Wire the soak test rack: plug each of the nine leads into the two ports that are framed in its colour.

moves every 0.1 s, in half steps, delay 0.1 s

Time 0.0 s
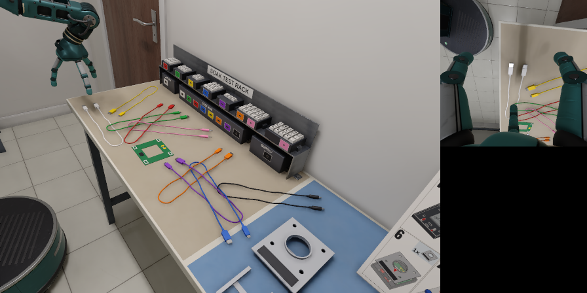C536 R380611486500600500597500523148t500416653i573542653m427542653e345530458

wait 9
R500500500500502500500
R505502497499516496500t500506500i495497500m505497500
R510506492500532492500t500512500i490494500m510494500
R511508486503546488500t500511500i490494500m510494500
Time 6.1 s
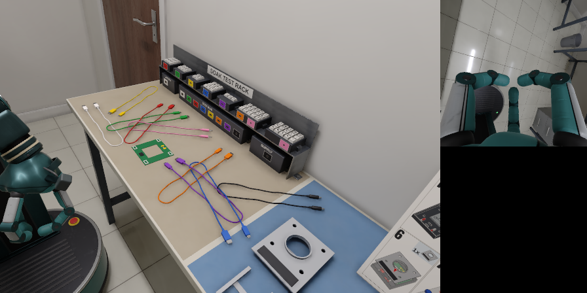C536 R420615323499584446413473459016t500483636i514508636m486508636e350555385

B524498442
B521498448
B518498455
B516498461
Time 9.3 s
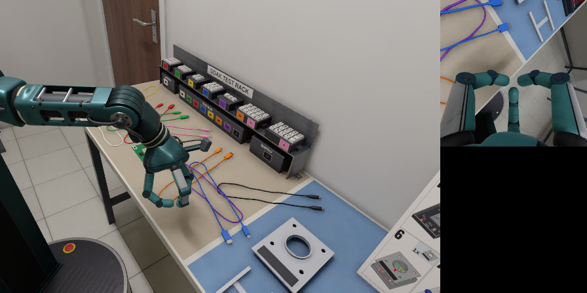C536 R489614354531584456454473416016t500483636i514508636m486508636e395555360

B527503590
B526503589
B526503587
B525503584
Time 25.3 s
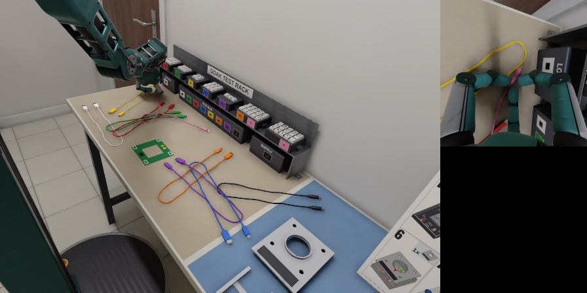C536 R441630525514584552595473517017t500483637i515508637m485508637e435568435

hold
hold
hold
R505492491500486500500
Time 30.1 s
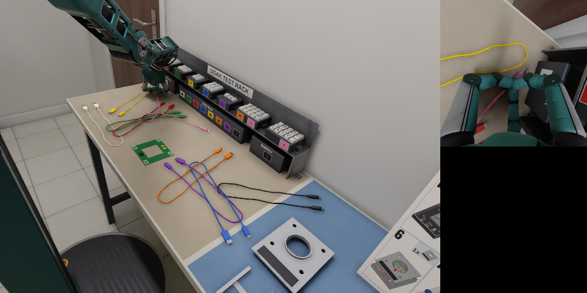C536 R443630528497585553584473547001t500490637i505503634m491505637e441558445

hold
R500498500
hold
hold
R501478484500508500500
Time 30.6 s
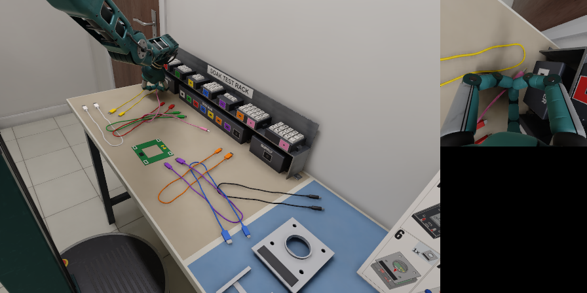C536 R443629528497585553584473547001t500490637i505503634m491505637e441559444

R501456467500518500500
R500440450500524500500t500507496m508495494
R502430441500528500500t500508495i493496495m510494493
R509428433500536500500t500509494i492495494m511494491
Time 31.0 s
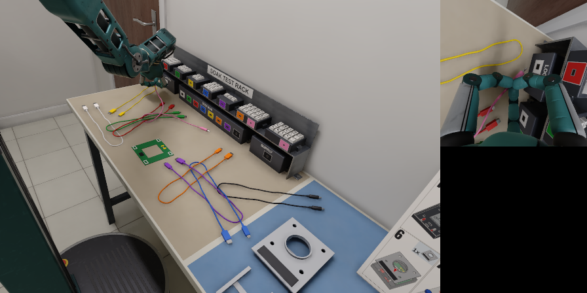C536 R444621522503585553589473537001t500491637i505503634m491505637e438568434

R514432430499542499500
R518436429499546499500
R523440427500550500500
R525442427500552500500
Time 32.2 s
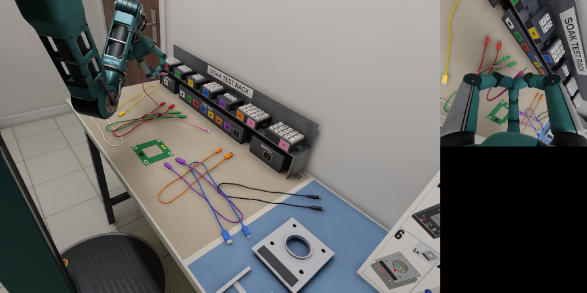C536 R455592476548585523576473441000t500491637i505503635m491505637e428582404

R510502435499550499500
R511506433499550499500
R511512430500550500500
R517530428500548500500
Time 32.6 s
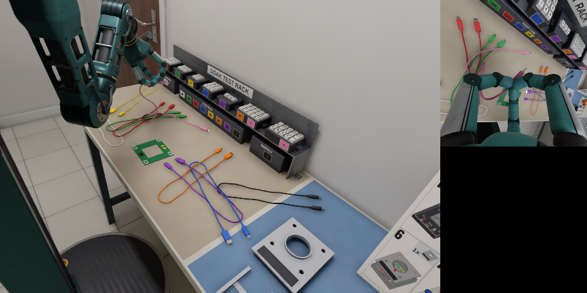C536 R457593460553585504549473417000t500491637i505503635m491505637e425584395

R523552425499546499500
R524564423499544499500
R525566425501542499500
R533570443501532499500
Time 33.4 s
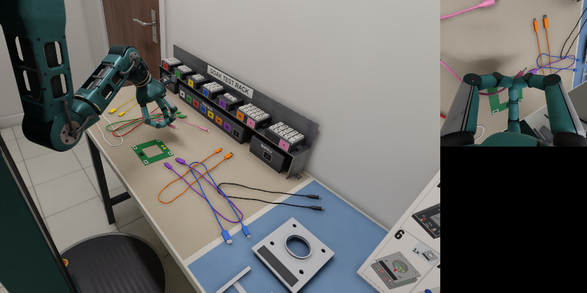C536 R471619435549584477503472404000t500491637i505503635m491505637e418583373

R532552519500490500500
R517538511500492500500
R506528506m510494492
R500516503t500507495i494497496m508495493
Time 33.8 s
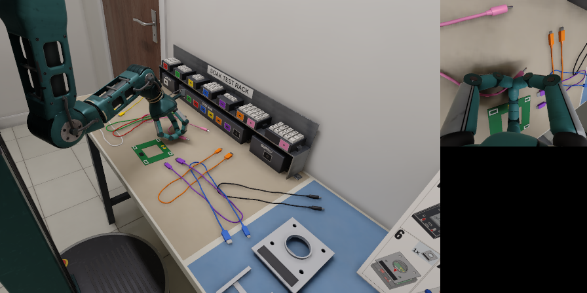C536 R478632439551584480509472404000t500491637i505503635m491505637e418584377

R499506501
hold
R500500500
hold
Rt500505496i497498497m506497495
Rt500499498i503502500m500500497
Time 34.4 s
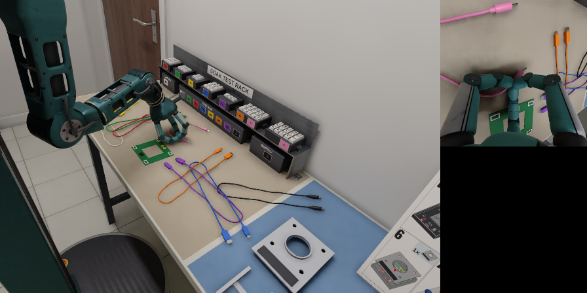C536 R478634440551584481510472404000t500491637i505503635m491505637e418584377

Rt500494499i508505501m495503499
Rt500493500i509505502m494503500
Rt500494501
hold
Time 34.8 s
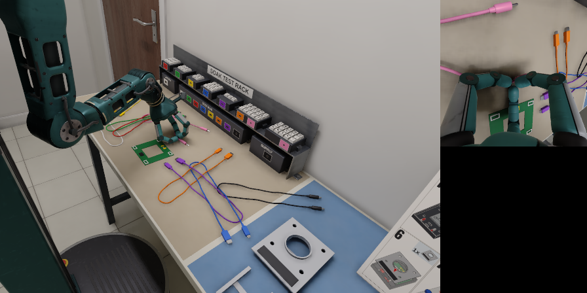C536 R478634440551584481510472404011t500486636i512507636m488507636e418584377

Rt500499500
hold
R500496500
R500492500
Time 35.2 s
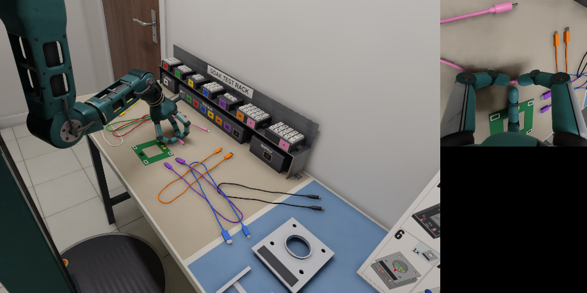C536 R478634440551584481510472404017t500483637i515508637m485508637e418584377

R500484500
R500478500
R500478500
R500484500
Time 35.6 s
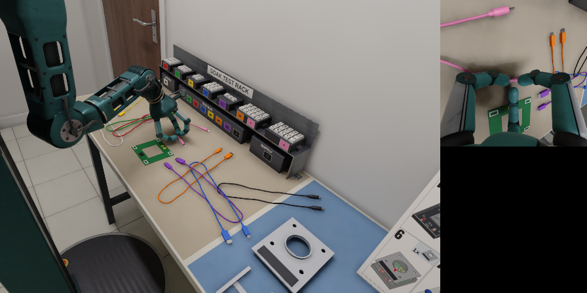C536 R478631440551584481510472404017t500483637i515508637m485508637e418584377

R500490500
hold
hold
hold
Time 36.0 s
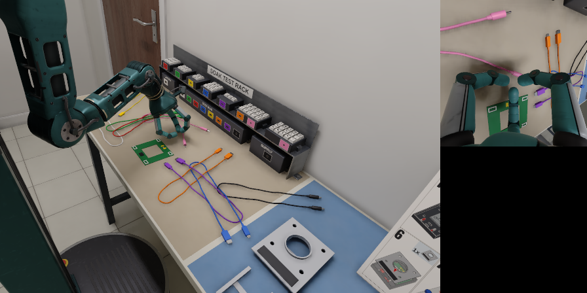C536 R478628440551584481510472404017t500483637i515508637m485508637e418584377

hold
hold
hold
R506484517500504500500
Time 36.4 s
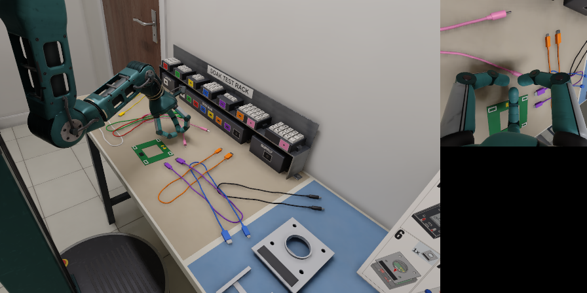C536 R478628440551584481510472404017t500483637i515508637m485508637e418584377

R514468538500510500500
R520466563500514500500
R526476577500518500500
R524496576500518500500
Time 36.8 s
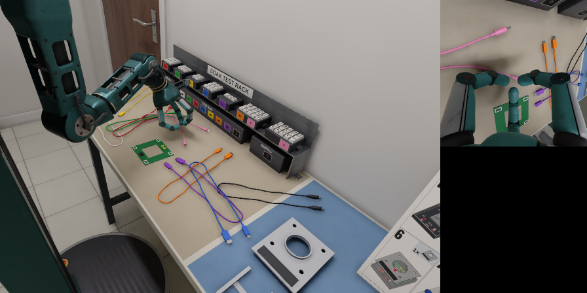C536 R481623447550584478504473404017t500483637i515508637m485508637e423584386

R520516560500514500500
R514524541501510499500
R509524525503506500500
R503514511
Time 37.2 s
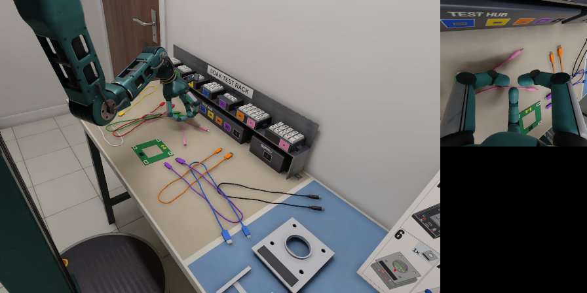C536 R485625460547584472493472404017t500483637i515508637m485508637e430583400

hold
R500502500500500500500
hold
hold
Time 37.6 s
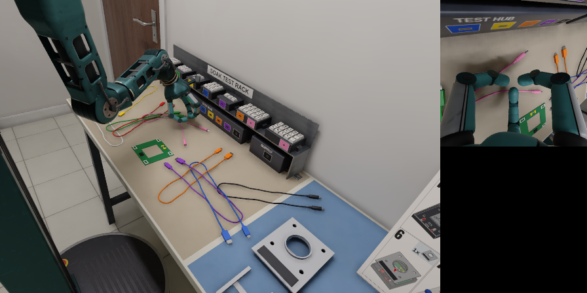C536 R485627462547584472492473404017t500483637i515508637m485508637e430583402

R506500497496490502500
R514500491489478503500
R522502488483466506500
R527504487479460508500
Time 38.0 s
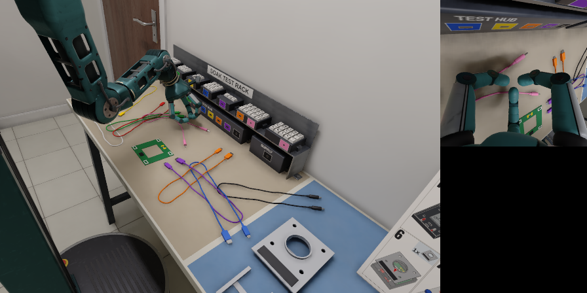C536 R487627461548583472499469405017t500483637i515508637m485508637e431583401

R529504484476458508500
R528502485478458509500
R522502488482466507500
R515504490487476505500
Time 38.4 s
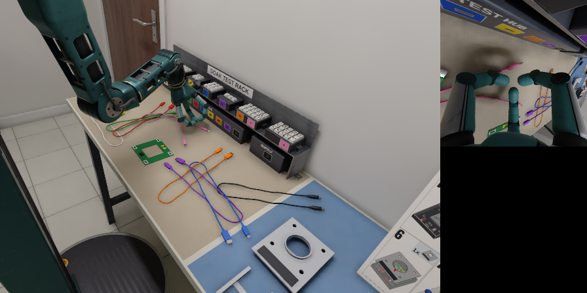C536 R493628458551582474530455416017t500483637i515508637m485508637e434582403

R507514496493486502500
R503524500
R499518499
R496506499
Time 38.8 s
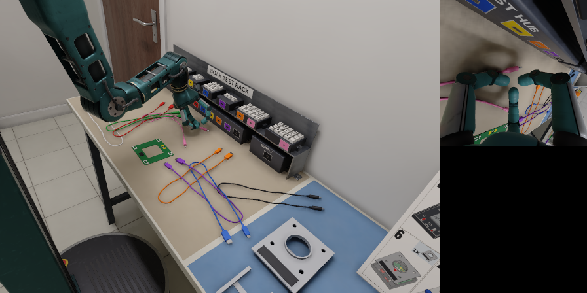C536 R495631457553581475540451423017t500483637i515508637m485508637e435582403

R491502497
R486502497
R482500496
R479500496
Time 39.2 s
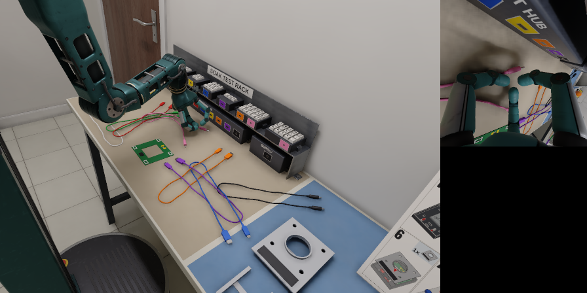C536 R493632457553581475540451423017t500484636i515508637m485508637e434582402

R479502496
R479500496
R486500497
R496498499
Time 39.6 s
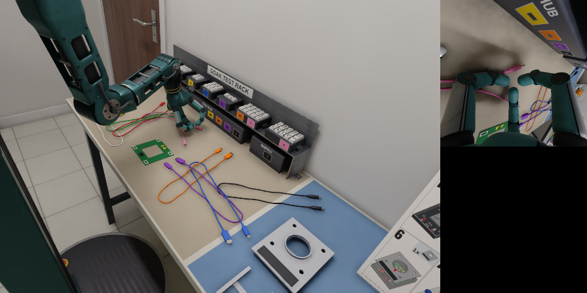C536 R489632456553581475540451423017t500484636i515508637m485508637e432583400

R500486500
R499472501503502500500
R492478511516510498500
R483494520527518495500
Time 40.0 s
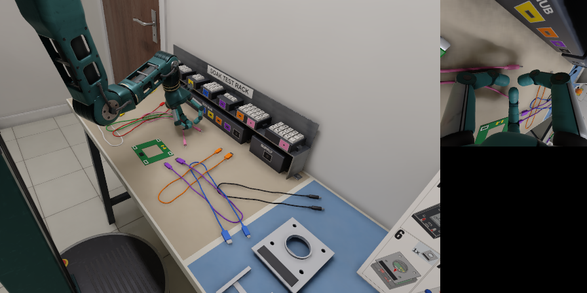C536 R488629456552582476540451422017t500483636i515508637m485508637e431583400

R482500522530518495500
R485500519527516495500
R489500514520512497500
R493502510516508498500
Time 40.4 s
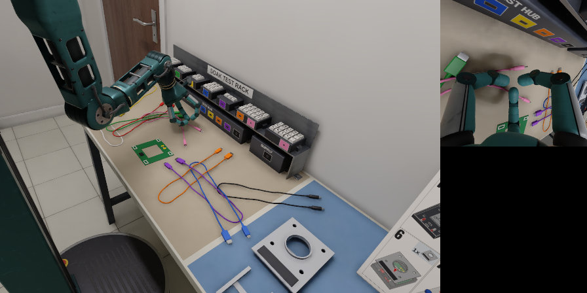C536 R485628460553584486528467410017t500483636i515508637m485508637e428584395

hold
R499500501503502500500
hold
hold
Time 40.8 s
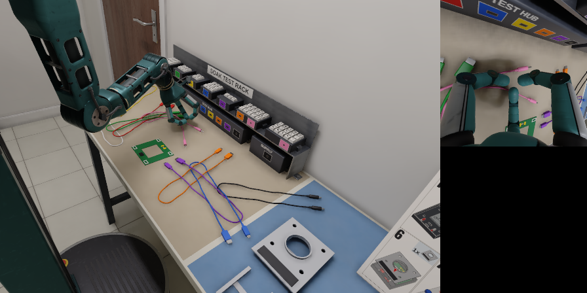C536 R484628462553584489524474407017t500483636i515508637m485508637e427584394

hold
R500490500e500490500
R501474499e500474500
R500460500e500462500
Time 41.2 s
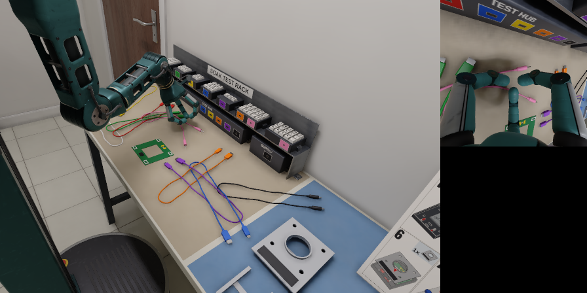C536 R484626462553584489524474406017t500483636i515508637m485508637e427583394

R499450499e500458500
R500450500e501458501
R500458500e500458500
R500460500e500458500
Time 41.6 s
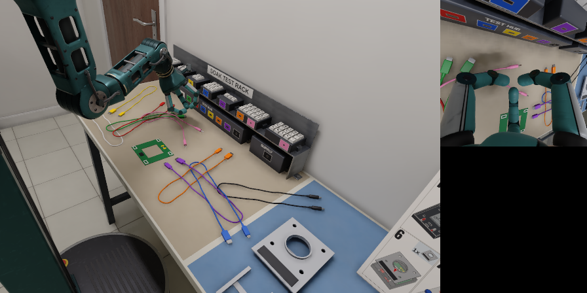C536 R484616462553584490524474406017t500483636i515508637m485508637e427575394

R500462500e500458500
R500472500e499460499
hold
hold
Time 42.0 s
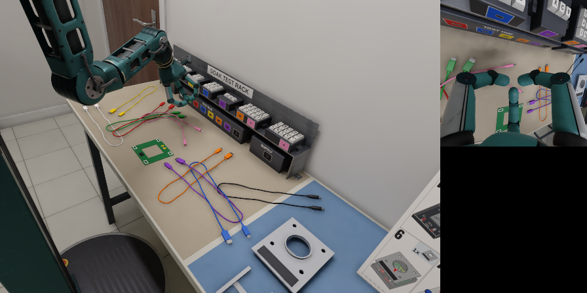C536 R484609462553584489524474406017t500483636i515508637m485508637e427566394

hold
hold
hold
R506510497497484509500t500497500i503502500m497502500
R511522494495468517500t500496500
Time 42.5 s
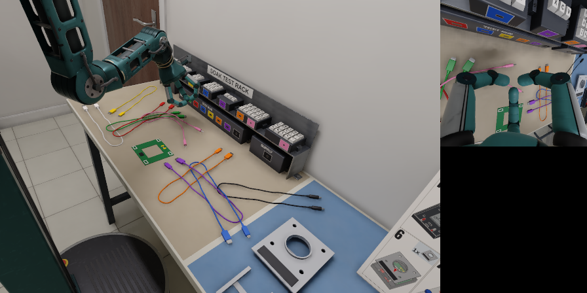C536 R484609462553584489524474406017t500483636i515508637m485508637e427565394

R517528488491454524500
R520528488488444530500
R521526490488440533500
R520526488489440534500
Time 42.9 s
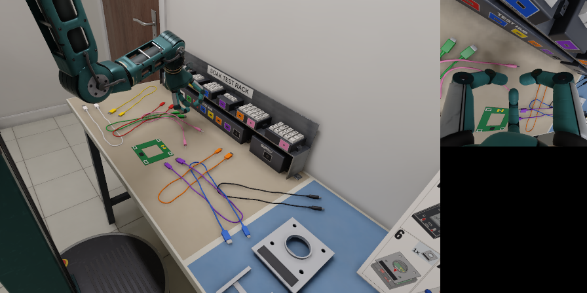C536 R486615460539592498556475421024t500479637i517510637m482510637e432564396

R518526490488440533500
R520528491489440531500
R520536494491448527500
R520546497492458523500
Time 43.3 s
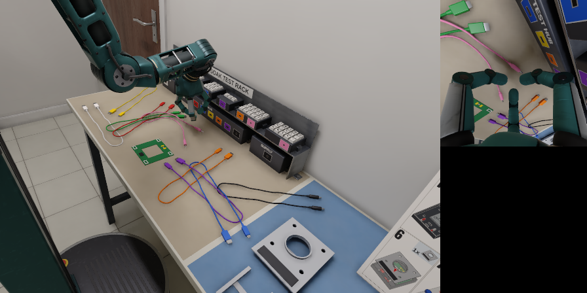C536 R490621458515599503589487457024t500479637i518510637m482510637e446560406

R516550498493468519500
R510546501495480511500
R504538498497490506500
R500530497499496501500
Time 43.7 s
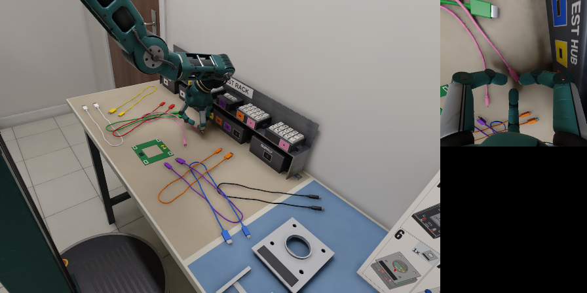C536 R493632458501600501598499480024t500479637i518510637m482510637e461551415

R499520499
hold
R499502499
hold
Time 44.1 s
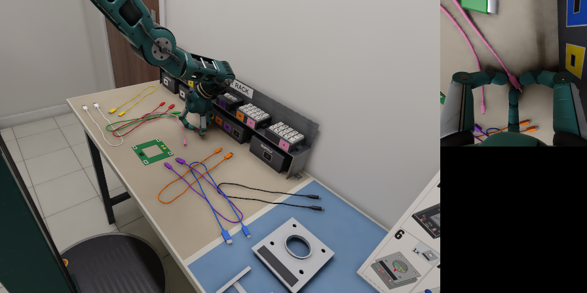C536 R493636457501600500598499482024t500479637i518510637m482510637e464548418

hold
R500500500t500506500i495497500m505497500
R500502500
Rt500505500m505497500
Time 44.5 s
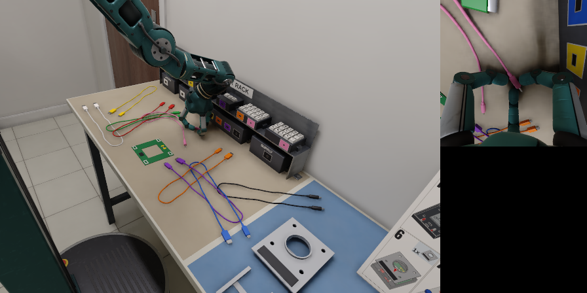C536 R493636457501600500598499482019t500482637i515509637m484509637e464548418

Rt500504500i495497500m505497500
Rt500499500i499499499m501499499
Rt500501498i496498497m503498497
Rt500503497i494497495m506497495
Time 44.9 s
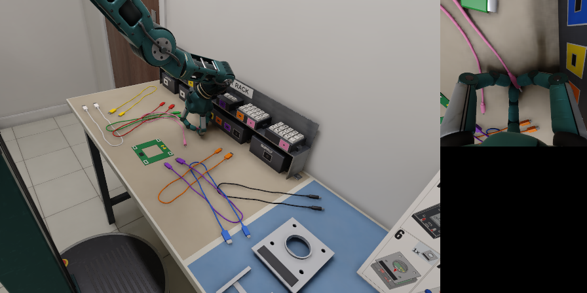C536 R493636457501600500598499482013t500485637i513508637m487507637e464548418

hold
Rt500502499i495497497m504498497
R500498500t500501499
R500492500
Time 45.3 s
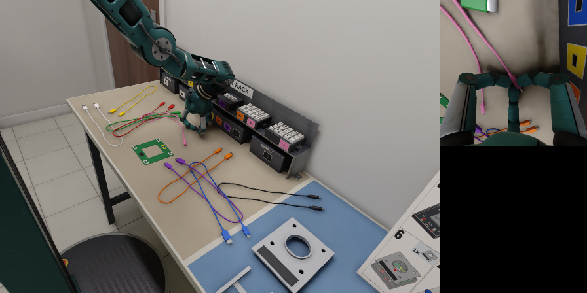C536 R493636457501600500598499482011t500486635i513507636m489506636e464548418

R500486500
R500480500
R500478500
R500482500
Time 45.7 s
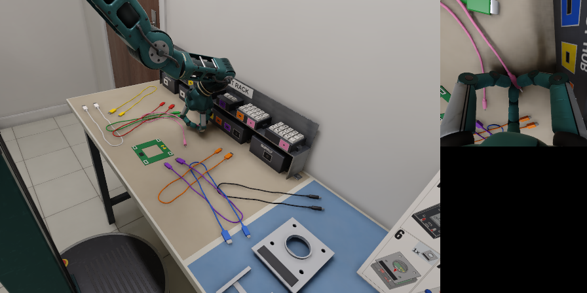C536 R493633457501600500598499482011t500486635i513507636m489506636e462550417

R499486499
hold
hold
hold
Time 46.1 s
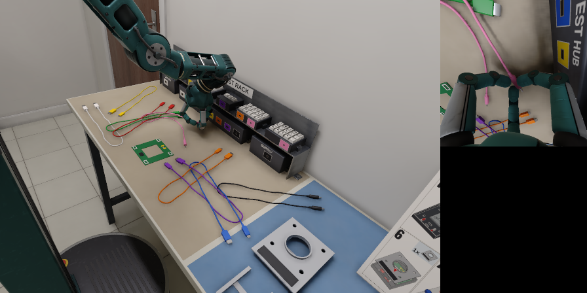C536 R493631457500600500598500482011t500486635i513507636m489506636e461551416

hold
R490480507505494491500
R478458515512486481500
R462442519519480474500
R454432525525474468500t500502498i494497496m504498496
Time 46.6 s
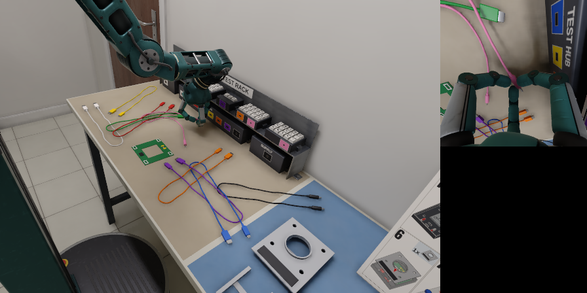C536 R491626459507600504599494487011t500486635i513507636m489506636e455555412

R451430531529466467500i493496496m505497496
R451432539532458470500t500503498
R451438545533450471500
R453440546532446472500
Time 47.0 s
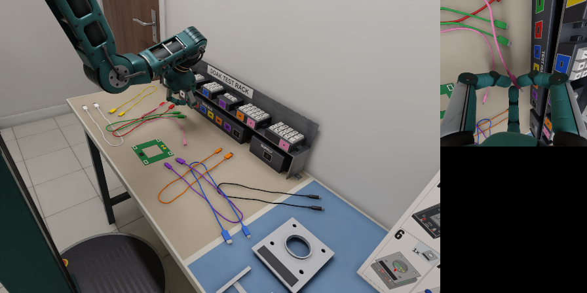C536 R482611466526592529596471507011t500487635i513507636m489506635e439562403

R454448548525444474500
R456460549516442471500
R460478550506444467500t500502499i494496496
R463494550495446462500t500501499i494497497m504498497
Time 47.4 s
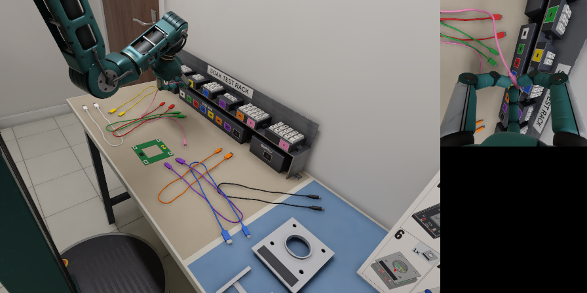C536 R472600477525579556578449536010t500487635i513507636m489506635e434564400

R466504553488448461500i495497497
R467506552482448461500i494497497
R466506550482450461500t500502498i493496496m505497496
R466506550482450461500
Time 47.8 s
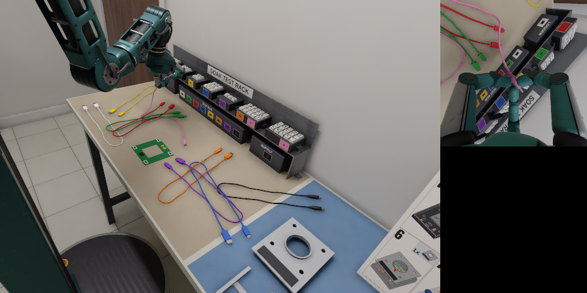C536 R464599489524576560540436565011t500487635i513508636m489506635e432562407

R468508550481448462500
R471512553480444466500
R474518556477444472500
R479524557474444478500
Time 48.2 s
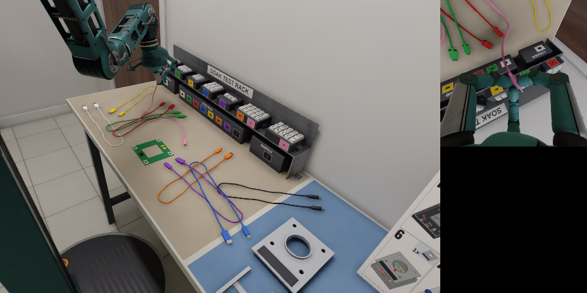C536 R457601500522578558492442581010t500487635i513508636m489506635e430559417

R481528557471442481500
R481528557471442481500
R481526551473446482500
R483522544476454485500
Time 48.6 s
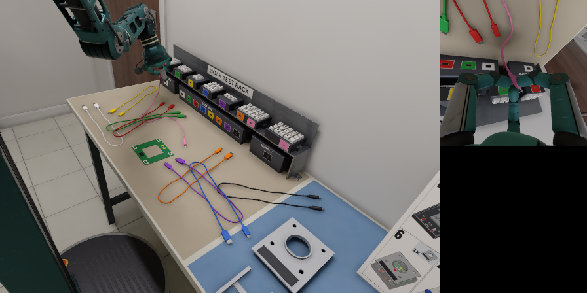C536 R452608512512587549449463578010t500487635i513508636m490506635e429552433

R487518537481464488500
R491514527487472490500
R495508514491482495500
Rt500501499i494497496m504498497
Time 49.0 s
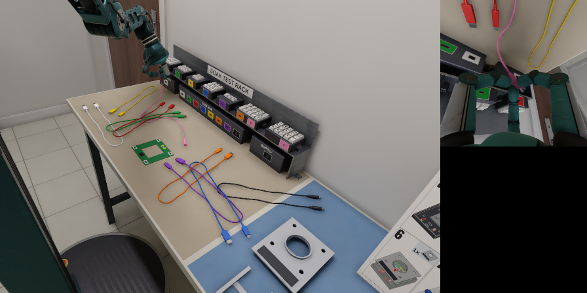C536 R449612520508592538426480564010t500487635i513508636m490506635e427542445

R500500500i495497497m503499498
hold
hold
R500504500
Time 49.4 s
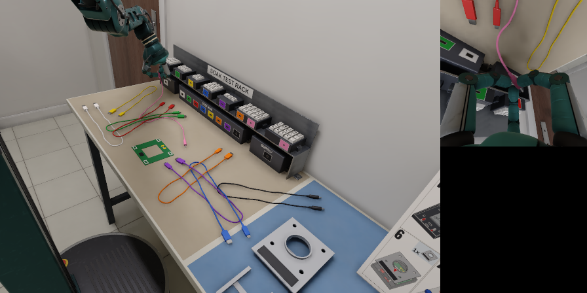C536 R449612521507593537424482562011t500487635i513508636m489506635e427540447

R500516500e499516499
R500532500e499536499
R500548500e500546500
R500554500e500542503
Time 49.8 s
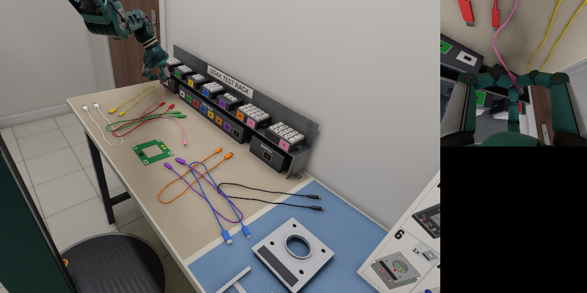C536 R449616521507593537424481562011t500487635i513508636m489506635e427544447

R500550500e500540503
R500544500e500542500
R500540500e500544497
R500530500e500548494
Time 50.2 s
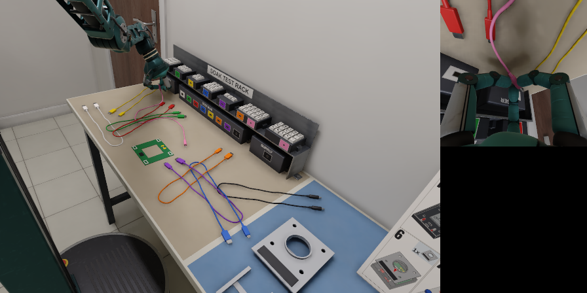C536 R449627521507593537424481562011t500487635i513508636m489506635e427553447

R500514500e500532494
Re500510497
hold
hold
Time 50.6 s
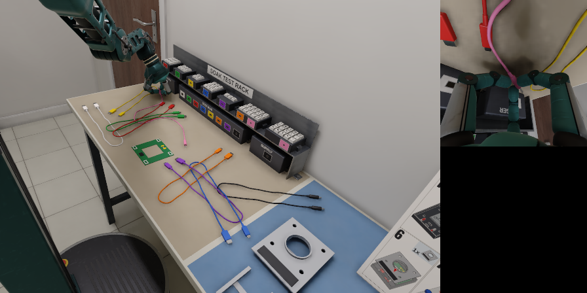C536 R449631521507593537424481562011t500487635i513508636m489506636e427560447

hold
R501510501
R501520501
R500520500
